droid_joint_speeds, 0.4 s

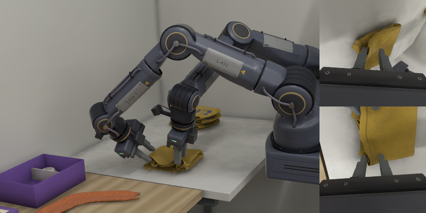R joints -44 84 29 59 -64 82 83, 409 216 829, 26 -31 -91, 1 -94 33, 27. L joints 7 61 -24 67 36 84 -41, 515 224 830, -25 -68 -68, 1 -71 71, 26. Torso joints 499. Base. Camera -308 1589 1362, 48 -85 -23, -87 -48 -5

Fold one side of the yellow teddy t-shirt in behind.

[0.12, -0.17, 0.07, 0.25, -0.01, -0.29, 0.13, 0.70, 0.03, -0.05, -0.01, -0.05, -0.03, 0.09, 0.01, 0.76, 0.000, 0.000, 0.000, 0.000]
